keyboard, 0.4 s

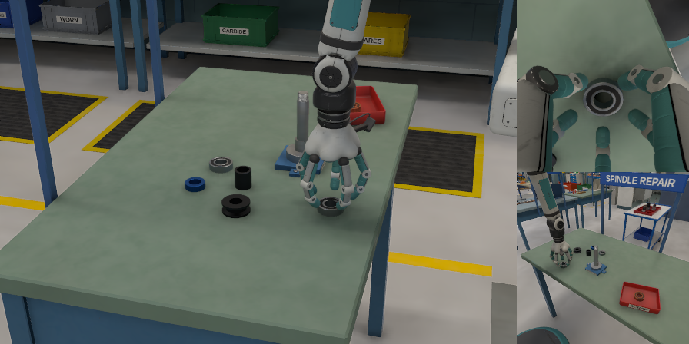R 129 688 1230, 0 100 0, -26 0 -97, 64, tips 0 -40 147, 38 -12 146, 24 32 146, -23 32 147, -38 -12 146. Base. Camera 724, -1 46 89, 100 2 0

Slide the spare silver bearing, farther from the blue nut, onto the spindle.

> a1 f19 x12 thumb 0 6 0 index -7 2 0 middle -5 -5 0 ring 3 -5 0 little 6 2 0
